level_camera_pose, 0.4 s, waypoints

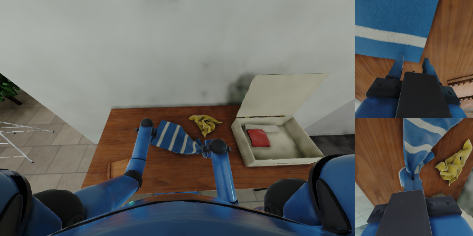R 184 727 286, -1 95 31, -13 -31 94, 5. L -188 831 405, 0 100 0, -32 1 -95, 51. Base. Camera 873, 0 80 60, 100 0 0
R546682322499595531487469594005 L453708351500600500468501405051 B500500500

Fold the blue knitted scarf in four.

R546682322499595531487469594000 L453713351500600500468500405051
